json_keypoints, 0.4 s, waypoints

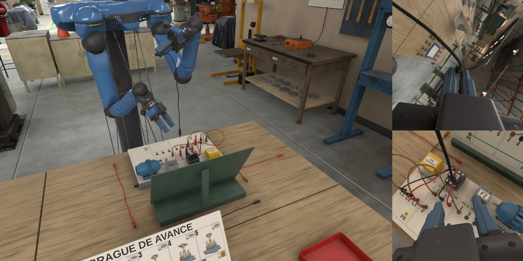R 520 -141 234, 59 21 -78, 37 -93 4, 50. L 520 -155 598, 0 -94 -35, 33 -33 88, 10. Base. Camera 1352 -808 846, -60 62 -51, 73 69 -2
{"right": {"points": [448.5, -166.7, 326.7, 506.8, -109.0, 232.3, 533.0, -174.0, 234.8]}, "left": {"points": [520.6, -43.2, 640.6, 525.4, -160.5, 611.6, 515.3, -150.4, 584.8]}, "base": [0.0, 0.0, 0.000]}

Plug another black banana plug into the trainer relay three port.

{"right": {"points": [496.1, -145.8, 312.7, 556.1, -88.4, 219.2, 582.3, -153.4, 222.5]}, "left": {"points": [520.2, -43.4, 640.6, 523.1, -159.1, 607.1, 516.5, -152.4, 589.4]}, "base": [-0.2, 0.0, 0.000]}
